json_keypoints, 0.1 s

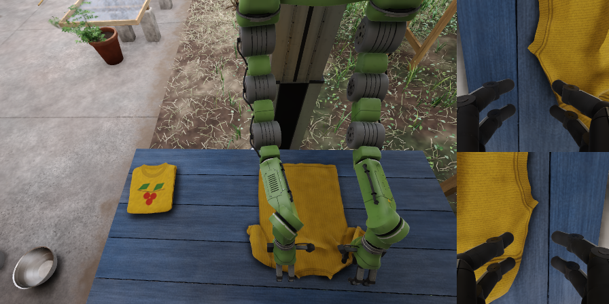R 728 -99 868, 33 7 -94, 94 0 34, 46, tips 18 -31 146, 18 31 146, -18 32 146, -18 -32 146. L 729 134 868, 34 -7 -94, -94 0 -34, 46, tips 19 31 147, 18 -31 147, -18 -31 147, -18 31 147. Base. Camera 837 -229 1750, -55 -8 -83, -5 100 -6
{"right": {"points": [688.2, -107.4, 980.7, 697.1, -99.3, 856.8, 759.6, -99.0, 879.0], "thumb": [18.3, -31.0, 146.5], "index": [18.4, 31.3, 146.4], "middle": [-18.4, 31.5, 146.2], "ring": [-18.4, -31.8, 146.3]}, "left": {"points": [688.3, 141.8, 980.7, 697.8, 133.8, 856.9, 760.0, 133.6, 879.3], "thumb": [18.7, 31.0, 146.7], "index": [18.4, -31.1, 146.8], "middle": [-18.4, -30.5, 146.7], "ring": [-18.4, 30.9, 146.7]}, "base": [0.0, 0.0, 0.000]}

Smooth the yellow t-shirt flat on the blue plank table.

{"right": {"points": [688.1, -107.6, 981.3, 697.2, -99.1, 857.5, 759.5, -98.9, 879.8], "thumb": [18.4, -30.9, 146.5], "index": [18.4, 31.0, 146.3], "middle": [-18.4, 31.3, 146.1], "ring": [-18.4, -32.4, 146.3]}, "left": {"points": [688.6, 141.5, 981.2, 698.0, 133.5, 857.3, 760.2, 133.3, 879.7], "thumb": [18.7, 31.3, 146.7], "index": [18.4, -30.9, 146.9], "middle": [-18.4, -30.9, 146.7], "ring": [-18.4, 30.6, 146.5]}}
